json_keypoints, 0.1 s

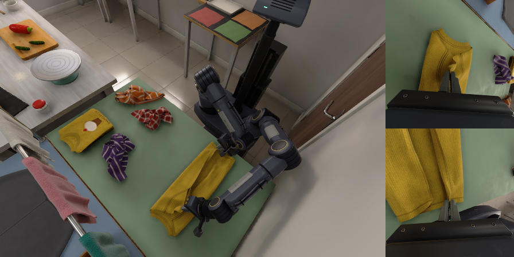R 308 96 839, 1 -40 -92, -4 -92 40, 3. L 665 166 863, 26 -48 -83, 10 -85 52, 3. Base. Camera 770 219 1747, -43 -29 -86, -65 75 7
{"right": {"points": [307.1, 143.8, 949.1, 308.2, 106.7, 834.4, 307.3, 85.5, 843.6]}, "left": {"points": [633.1, 223.9, 963.3, 665.9, 156.1, 869.2, 663.5, 175.3, 857.3]}, "base": [0.0, 0.0, 0.000]}

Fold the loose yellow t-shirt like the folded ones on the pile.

{"right": {"points": [307.4, 149.8, 939.5, 308.5, 110.5, 825.6, 307.4, 89.9, 834.9]}, "left": {"points": [633.5, 235.6, 943.7, 666.3, 165.8, 851.1, 663.6, 184.0, 839.0]}}
